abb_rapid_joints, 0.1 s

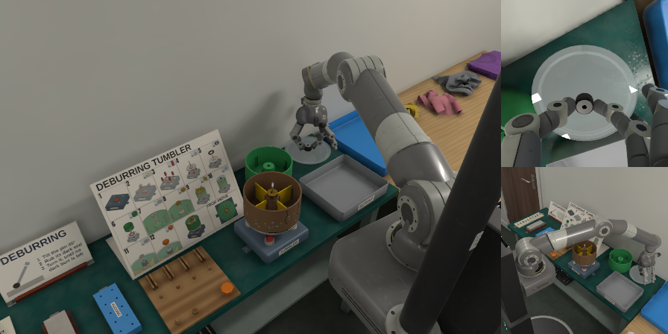R joints 17 73 -5 49 -12 69 69, 751 -239 872, -1 1 -100, -34 -94 -1, 24, tips 0 -25 176, 30 95 177, 0 22 178, -30 95 176. Torso joints 867. Base. Camera -245 574 1812, 67 -38 -64, -49 -87 -1
MoveAbsJ [17.0,73.2,-5.5,49.4,-11.9,68.6,68.9], vmax, fine, tool0;
g_MoveTo 24.1;
Set_thumb [0.0,-25.0,175.8];
Set_index [30.3,94.5,176.7];
Set_middle [0.0,22.4,178.0];
Set_ring [-30.3,94.8,176.2];
Set_torso [867.0];
Set_base [0.0,0.0,0.0];

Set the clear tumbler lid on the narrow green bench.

MoveAbsJ [16.7,73.2,-5.6,49.8,-11.8,67.7,69.5], vmax, fine, tool0;
g_MoveTo 9.2;
Set_thumb [0.0,-11.5,171.5];
Set_index [30.3,94.4,176.7];
Set_middle [0.0,1.9,170.7];
Set_ring [-30.3,94.4,176.3];
